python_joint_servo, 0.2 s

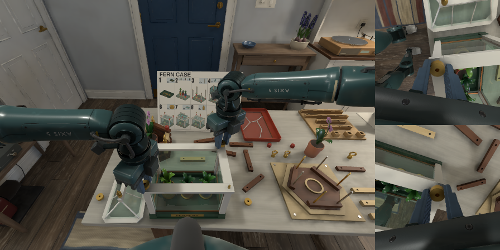R joints 96 26 -110 86 -82 74 -153, 501 -114 208, -1 0 -100, 52 -86 0, 23. L joints 84 38 -96 121 -98 86 153, 353 116 209, -1 2 -100, 94 -35 -2, 24. Torso joints 500. Base. Head 0 42. Camera 112 0 635, 74 0 -67, 0 -100 0
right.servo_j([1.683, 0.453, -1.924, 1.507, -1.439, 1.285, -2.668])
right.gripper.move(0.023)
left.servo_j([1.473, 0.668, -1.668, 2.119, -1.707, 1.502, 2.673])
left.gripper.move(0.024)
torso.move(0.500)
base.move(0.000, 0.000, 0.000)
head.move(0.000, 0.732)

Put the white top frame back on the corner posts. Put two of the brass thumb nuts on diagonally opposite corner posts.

right.servo_j([1.690, 0.455, -1.932, 1.509, -1.429, 1.277, -2.201])
right.gripper.move(0.016)
left.servo_j([1.486, 0.667, -1.687, 2.118, -1.702, 1.486, 2.192])
left.gripper.move(0.016)
head.move(0.001, 0.732)
